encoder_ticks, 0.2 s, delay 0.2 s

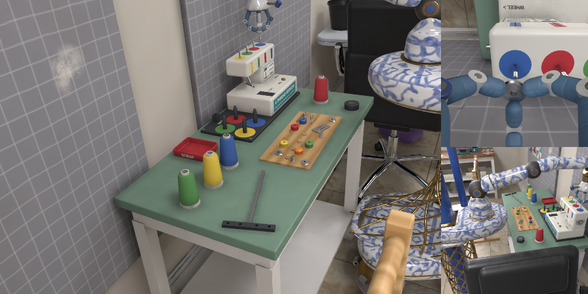R joints 6 67 -4 26 4 87 -67, 706 -75 1013, 1 0 -100, 51 86 1, 20, tips 0 -18 132, 16 9 132, -16 8 132. Torso joints 585. Base. Camera -53 1479 1470, 47 -73 -50, -86 -50 -10
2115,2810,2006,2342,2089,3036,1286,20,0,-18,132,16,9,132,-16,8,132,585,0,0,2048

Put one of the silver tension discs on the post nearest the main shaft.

2097,2752,1993,2467,2074,2949,1292,5,0,-16,131,13,6,130,-13,6,130,585,0,0,2048
